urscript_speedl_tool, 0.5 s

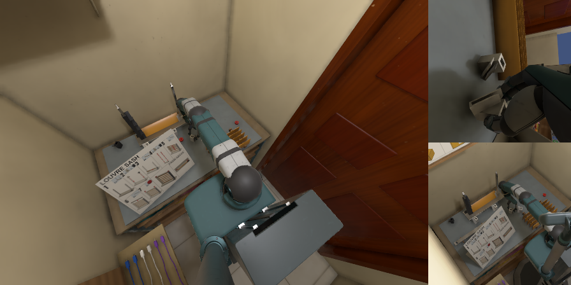R -151 852 553, -24 84 -49, 89 0 -45, 27, tips 15 26 124, 23 68 125, 6 68 125. Base. Camera 1695, 0 86 51, 100 0 0

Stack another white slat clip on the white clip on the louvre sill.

speedl(in_tool([-0.166, 0.103, -0.138, 0.01, 0.00, 0.00]), a=5)
rq_move(222)
set_thumb([0.000, 0.000, 0.000])
set_index([0.000, 0.000, 0.000])
set_middle([0.000, 0.000, 0.000])
set_base([0.000, 0.000, 0.000])
